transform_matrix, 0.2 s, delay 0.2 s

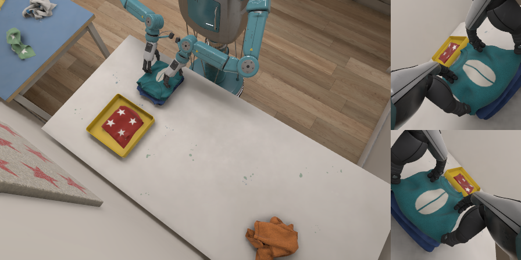R 454 -85 82, 0 0 -100, 99 16 0, 72, tips 15 4 124, 21 90 126, 4 90 125. L 458 55 81, 0 0 -100, -98 19 0, 71, tips 15 -4 124, 21 -90 126, 4 -90 125. Base. Camera 911 598 1196, -25 -24 -94, -60 80 -5
right matrix: -0.161 0.987 0.000 0.454 0.987 0.161 0.000 -0.085 0.000 0.000 -1.000 0.082; gripper: 0.072; thumb: 0.015 0.004 0.124; index: 0.021 0.090 0.126; middle: 0.004 0.090 0.125
left matrix: -0.186 -0.983 -0.003 0.458 -0.983 0.186 -0.003 0.055 0.003 0.002 -1.000 0.081; gripper: 0.071; thumb: 0.015 -0.004 0.124; index: 0.021 -0.090 0.126; middle: 0.004 -0.090 0.125
base: 0.000 0.000 0.000

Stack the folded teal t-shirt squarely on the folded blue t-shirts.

right matrix: -0.149 0.989 0.001 0.455 0.989 0.149 0.000 -0.086 0.000 0.001 -1.000 0.071; index: 0.021 0.091 0.126; middle: 0.004 0.091 0.125
left matrix: -0.169 -0.986 -0.003 0.459 -0.986 0.169 -0.003 0.056 0.003 0.002 -1.000 0.071; gripper: 0.072; thumb: 0.015 -0.003 0.124
